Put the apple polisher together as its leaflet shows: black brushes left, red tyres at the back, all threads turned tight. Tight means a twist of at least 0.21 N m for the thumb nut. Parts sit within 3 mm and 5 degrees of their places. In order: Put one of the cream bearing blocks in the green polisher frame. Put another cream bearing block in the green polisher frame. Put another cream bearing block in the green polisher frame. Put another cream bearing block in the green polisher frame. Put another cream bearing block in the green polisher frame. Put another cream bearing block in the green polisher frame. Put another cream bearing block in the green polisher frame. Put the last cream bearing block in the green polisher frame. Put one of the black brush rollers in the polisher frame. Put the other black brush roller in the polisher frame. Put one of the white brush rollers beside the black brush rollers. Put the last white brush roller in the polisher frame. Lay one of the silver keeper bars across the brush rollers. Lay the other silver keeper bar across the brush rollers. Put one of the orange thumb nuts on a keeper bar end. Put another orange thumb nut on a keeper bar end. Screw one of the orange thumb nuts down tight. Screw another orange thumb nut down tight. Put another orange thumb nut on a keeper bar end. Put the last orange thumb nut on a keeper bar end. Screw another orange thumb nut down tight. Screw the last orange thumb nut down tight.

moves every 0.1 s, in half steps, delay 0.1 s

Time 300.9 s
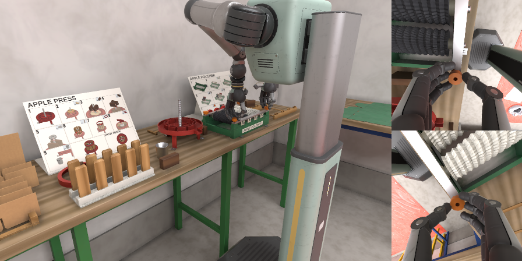C519 R609590621500600500477500597024t500480645i523513645m500522647r477514645e674489614 L555590567500600500566500425024t500519644i523489644m500478647r477485645e505469539

Rt500499500m500501500r500502501 Li500498500m500499500r500499500
Ri500502500m500501500r500503501 Lt500501500i500498500m500499500r500498500
R498498498502500500500t500497499i500504500m500504500r500505500 Lt500503500i500496500m500496500r500496500
Rt500494499i500509500m500505499r500508500 Lt500506500i500491501m500495500r500493501
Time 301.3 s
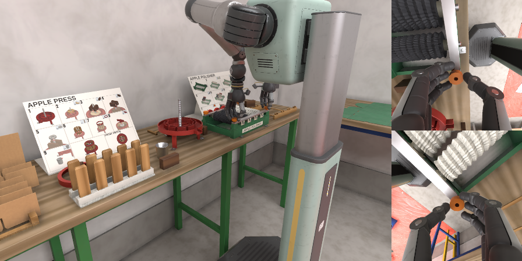C519 R608590621500600500488500599028t500478645i523515645m500523647r477516646e674489614 L555590567500600500557500418028t500522645i523487644m500476647r477483645e505468539

Rt500494499i500509501m500504500r500507501 Lt500506500i500490502m500497500r500493501
Rt500496500i500507501m500501500r500506501 Li500492502m500500499
R500498498500492500500t500499500i500504501m500499500 L500500498500492500500t500502500i500495502m500502500r500497501
R500498498500474500500 L500500498500474500500i500497501r500498501
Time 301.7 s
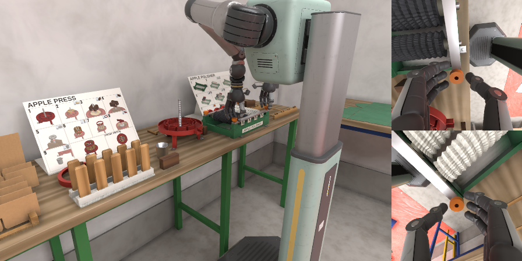C519 R608590621500600500487500599037t500472645i523524646m500527646r477524646e674489614 L554590567500600500557500418036t500527645i523477646m500474646r477476646e505468540

R500498498500448500500 L498498498500448500500
R498498500500416500500 L496498498500418500500
R498498502500394500500 L496500498500398500500
R496498500500386500500 L496500498502390502500
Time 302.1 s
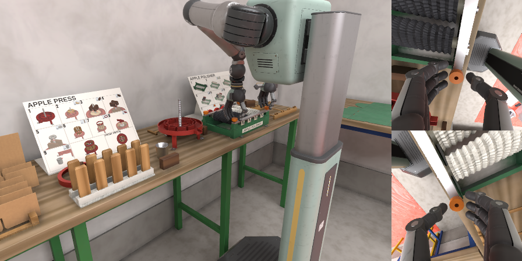C519 R608590621500600500452500588036t500472645i523525646m500526646r477525646e674489614 L554590567500600500583500444035t500528645i523475647m500475647r477475647e502471539

R496498498498386500500 L496498498502388502500
R496496498500386500500e493494507 L498498498500388500500
R496498498500384500500 L498500496500388500500
R494498497500386500500 L497500494502390502500
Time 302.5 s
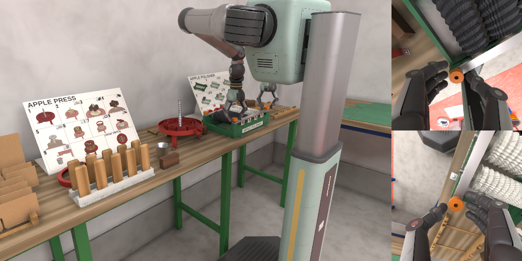C519 R607590621500600500403500523036t500472645i523525646m500526646r477525646e674489615 L553590567500600500597500523035t500528645i523475647m500475647r477475647e498479538

R496498496500386500500 L497500492502388502500
R496498496500386500500 L499498494502390500500
R499498494500384500500 L499498494500388500500
R499498494500386500500 L499498492500388500500e494520497
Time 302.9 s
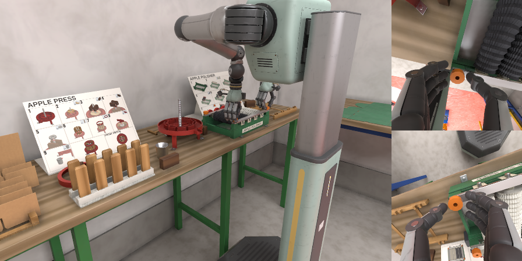C519 R606590621500600500426500433036t500472645i523525646m500526646r477525646e673489615 L553590566500600500540500592035t500528645i523475647m500475647r477475647e493489535

R499498494500388500500e495494506 L501500492502390502500e500500502
R499498494500386500500 L503498492502388502500e504502502
R499496494500388500500 L503498494500390500500e506494505
R503498492498386500500 L503500494500388500500e498500498
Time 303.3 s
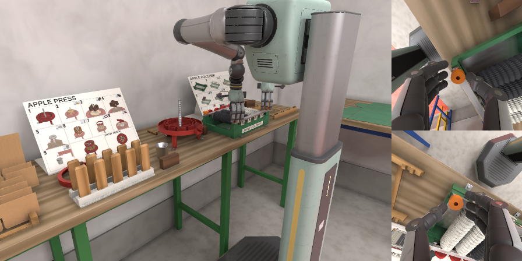C519 R606590621500600500490500401036t500472645i523525646m500526646r477525646e672488616 L553590566500600500469500595035t500528645i523475647m500475647r477475647e493489535

R501498494500386500500 L502498496502388500500e504492502
R503498492500386500500 L503500494500388500500
R503496494500384500500 L502498496500388500500e504494502
R505498494500386500500 L504500496500388500500e507496507
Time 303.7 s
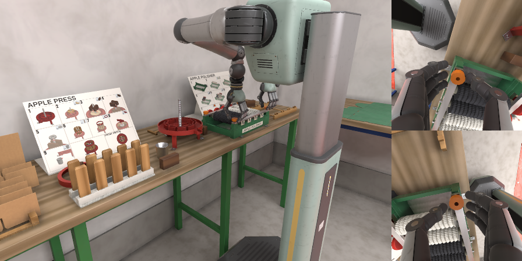C519 R607590619500600500575500434036t500472645i523525646m500526646r477525646e673488615 L554590565500600500405501532035t500528645i523475647m500475647r477475647e493488536

R504498496500386500500e504500498 L504498498502388502500
R504498496500386500500 L504498498502390500500e504504504
R502498498500384502500e502498498 L502498498500388500500
R504498498500388500500 L502498498500390500500e504502502
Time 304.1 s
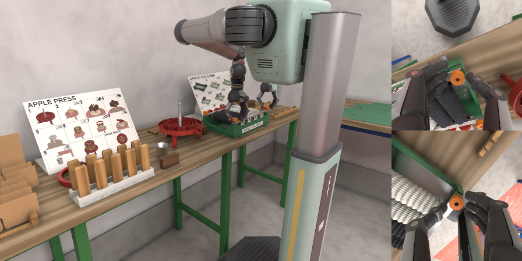C519 R607590619500600500599500514036t500472645i523525646m500526646r477525646e674488614 L554590565500600500413500451035t500528645i523475647m500475647r477475647e494489536

R504498500500388500500 L502498500502390500500e504500502
R504498500500386500500 L502498502502388502500
R502498500500398500500t500503500i500497500m500497500r500498500 L502500500500402500500t500497500i500503500m500504500r500503500e498522498
R502498498500424500500t500504500i500496500m500496500r500496500 L502498500500426500500t500495500i500505500m500506500r500505500
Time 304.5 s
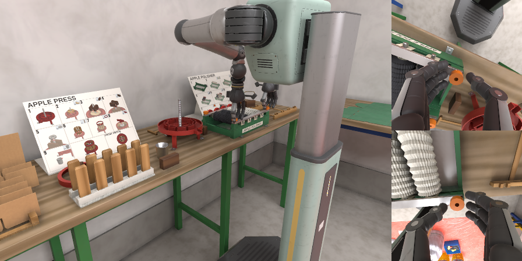C519 R608590620500600500565500576036t500472645i523525646m500526646r477525646e675488614 L555590566500600500466500406035t500528645i523475647m500475647r477475647e494490536

R500498498500456500500t500504500i500496500m500496500r500496500 L500498498500456500500t500495500i500505500r500505500e504498502
R500498498500482500500t500504500i500496500m500496500r500496500 L500498498500482500500t500495500i500505500m500502500r500505500
Rt500504500i500496500m500496500r500496500 Lt500495500i500504500m500500499r500504500
R500498498500500500500t500504500i500496500m500501500r500496500 L498500496t500498499i500501499m500503499r500501499
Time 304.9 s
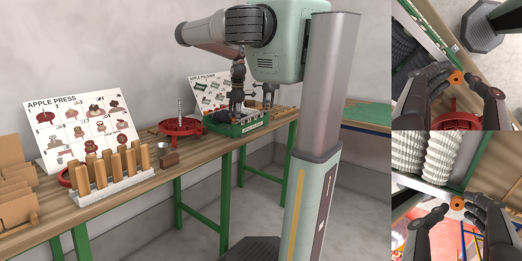C519 R608590620500600500531500595028t500476645i523521646m500522646r477521646e675488614 L555590566500600499503499400027t500523645i523480647m500478647r477480647e494491536

Rt500501500i500499500m500499500r500499500 Lt500492497i500503498m500507498r500503498
Rt500507498i500498499m500495499r500498499 Lt500491497i500503499m500508498r500504499
R498498498500508500500t500510496i500497498m500494498r500497498 L500498498502508500500t500492497i500503499r500503499
R498498496500526500500i500497499r500497499 L498498496502526500500t500491496i500503499m500510497r500504499
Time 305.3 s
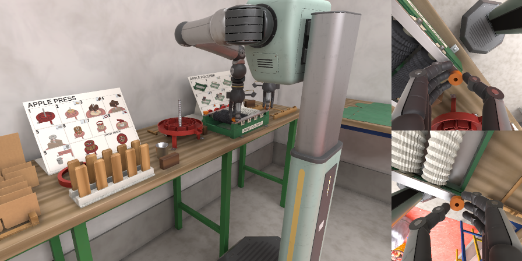C519 R608590620500600500532500595025t500479645i523517646m500521647r477517646e675488614 L555590566500600500503500400023t500519644i523484645m500478647r477484646e494491536

R498498496500552500500t500510496i500496499m500493498r500497499 L498498496500550500500t500489496i500503499
R498498496502586500500t500512497i500496500m500491498r500496500 L498498496498582500500t500489496m500511497r500504499e508472503
R498498496502606500500t500512496i500497499 L498498496500604500500t500487495i500503499m500512496r500505498
R496498496500612500500t500514495i500496499m500489497r500497499 L496498496500610500500t500485494i500503499m500512496r500506498
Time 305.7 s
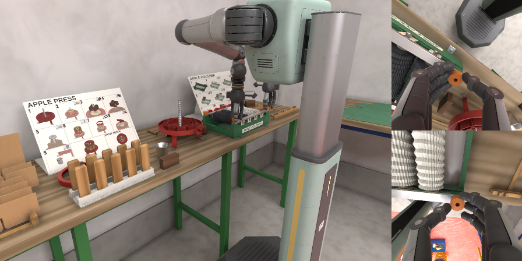C519 R608590620500600500565500576024t500481644i523514645m500522646r477514645e675488614 L555590566500600500467500406022t500519644i523487644m500479647r477484645e495488536

R496498496500616500500m500488497r500497499e491494507 L496498496500614500500t500484493i500503499m500513496r500506498e514464503
R498498496500614498500t500515494i500495498m500486496r500497499 L496498498500612498500t500483493i500504499m500514496r500507498
R498498498500614500500i500494498 L498498500500612498500t500484494i500503500
R498498496500616500500t500514495i500495499 L498496500500612500500i500501500e519464506
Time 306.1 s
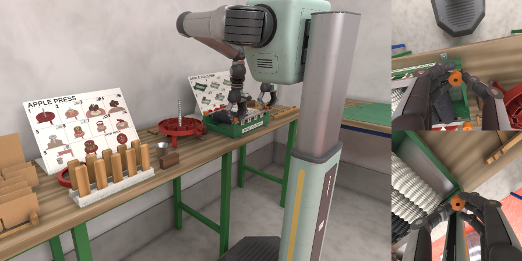C519 R607590619500600500600500503023t500482644i523513645m500522647r477510644e673488615 L554590565500600500408500460022t500519644i523490643m500479646r477485645e496481537

R498498496500614500500t500513495i500496499m500487496 L500496500500612500500
R498498496500614500500t500512496m500488497r500501501 L500498500500614500500t500486495i500499500m500512496r500506498
R498498496500614500500t500510496i500497499m500489497r500502501 L502498500500614498500t500487496i500498501m500511497r500505499e514482503
R498498496500616500500t500510497i500498499 L502498500498614498500t500488496r500504499e512488503
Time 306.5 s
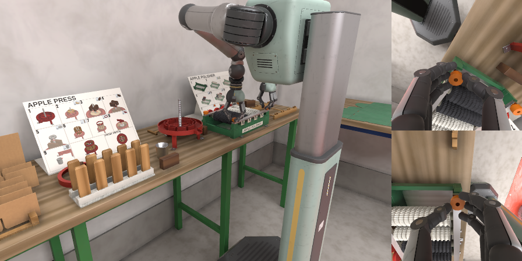C519 R606590620500600500569500427023t500481644i523513645m500522647r477510644e673488615 L553590565499600500408500540022t500519644i523491643m500480647r477485645e500474538

R498498496500614500500t500509497m500491497r500502500 L504498500498612498500t500488496i500498501m500510497e506500503
R500498498500612500500t500509497i500499499 L504498500500610498500t500489496r500503499e506502503
R500498498500616500500t500509497m500492498 L506498501500614498500t500490496i500498500m500509497r500502499e502508502
R500498496500616500500r500501501 L506498499500614498500t500491497m500508498
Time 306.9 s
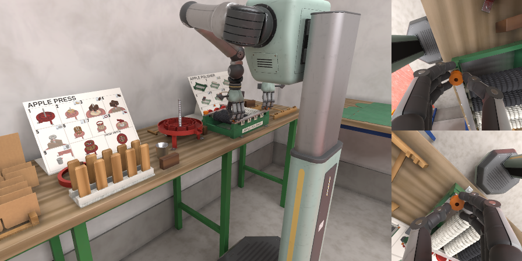C519 R606590621500600500480500402023t500480645i523513645m500521647r477512644e673488615 L552590566500600500477500597022t500520644i523489644m500480647r477485646e500472538

R500498496500616500500t500510497i500499500 L506498499500614498500e500504500
R500498496500614500500e498498502 L506498497498614500500e504508502
R500498496500612500500t500511496r500499500 L507498495498612500500t500490496m500509497r500503499e502506502
R500498496500614500500t500510497 L509498495498612498500t500489496e500508502
